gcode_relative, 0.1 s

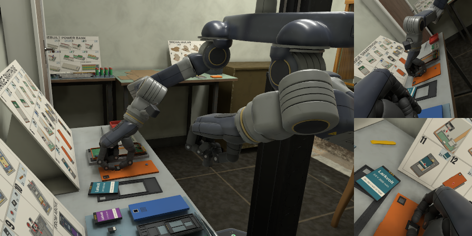R 495 42 1, -1 14 -99, 100 0 -1, 3, tips 18 33 106, 18 59 108, 7 44 66, -10 41 59, -21 41 54. L 367 313 135, 12 -31 -94, -33 88 -34, 0, tips 21 -44 80, 18 -47 124, 6 -44 75, -10 -40 66, -22 -39 60. Base. Camera 611 757 380, -36 -88 -30, -93 36 3

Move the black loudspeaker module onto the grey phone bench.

T1 G91 G1 X0.0 Y0.0 Z0.0 A0.0 B0.0 C0.0 S4.8
T1 M100 (thumb) -0.1 -2.0 0.1
T1 M100 (index) -0.2 1.5 0.1
